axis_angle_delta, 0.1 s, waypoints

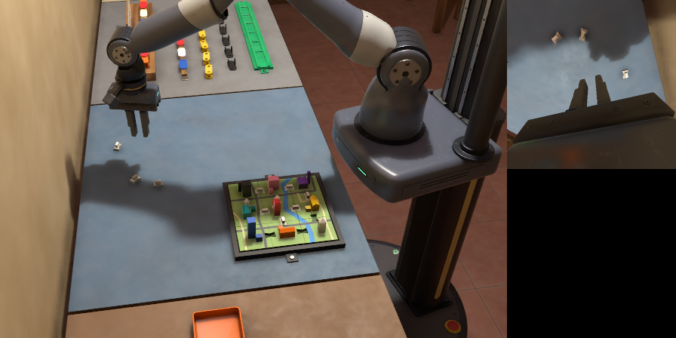R 607 -231 945, 0 1 -100, 89 -46 -1, 18. Base. Camera 753 916 1768, -27 -71 -64, -93 36 -1

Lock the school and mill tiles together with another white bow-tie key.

position: 4.3 -6.1 -3.2; rotation: -0.17 -0.27 -0.95 1.5
base: 0.1 0.0 0.1
